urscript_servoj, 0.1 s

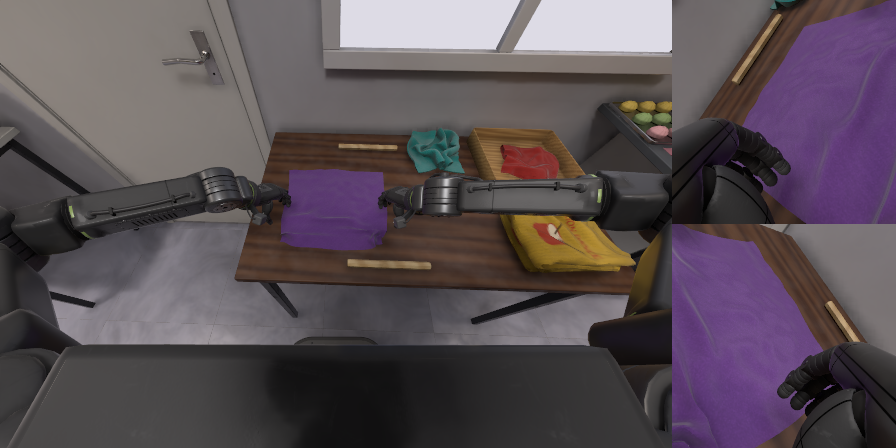R joints 88 54 -115 123 38 -48 66, 465 -144 834, 0 0 -100, 91 42 0, 58, tips 13 4 105, 18 75 105, 3 74 105, -10 75 102, -22 75 92. L joints 70 59 -92 120 48 -48 41, 473 158 835, -1 0 -100, -85 53 0, 57, tips 13 -4 104, 18 -74 105, 3 -74 105, -11 -75 102, -23 -77 91. Torso joints 681. Base. Head 0 58. Camera 122 0 1336, 53 0 -85, 0 -100 0
servoj([1.5438, 0.9483, -1.9997, 2.1470, 0.6684, -0.8348, 1.1583]) # right
rq_move(73) # right
set_thumb([0.013, 0.004, 0.105]) # right
set_index([0.018, 0.075, 0.105]) # right
set_middle([0.003, 0.074, 0.105]) # right
set_ring([-0.010, 0.075, 0.102]) # right
set_little([-0.022, 0.075, 0.092]) # right
servoj([1.2198, 1.0338, -1.5984, 2.0896, 0.8331, -0.8461, 0.7238]) # left
rq_move(74) # left
set_thumb([0.013, -0.004, 0.104]) # left
set_index([0.018, -0.074, 0.105]) # left
set_middle([0.003, -0.074, 0.105]) # left
set_ring([-0.011, -0.075, 0.102]) # left
set_little([-0.023, -0.077, 0.091]) # left
set_torso([0.681])
set_base([0.000, 0.000, 0.0000])
set_head([0.0017, 1.0109])

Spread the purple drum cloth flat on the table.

servoj([1.5430, 0.8967, -1.9540, 2.0688, 0.7025, -0.9122, 1.2493]) # right
set_thumb([0.013, 0.005, 0.105]) # right
set_ring([-0.010, 0.074, 0.102]) # right
set_little([-0.023, 0.076, 0.091]) # right
servoj([1.2172, 0.9638, -1.5548, 2.0236, 0.7721, -0.9444, 0.8861]) # left
rq_move(73) # left
set_ring([-0.011, -0.074, 0.102]) # left
set_head([0.0030, 1.0097])
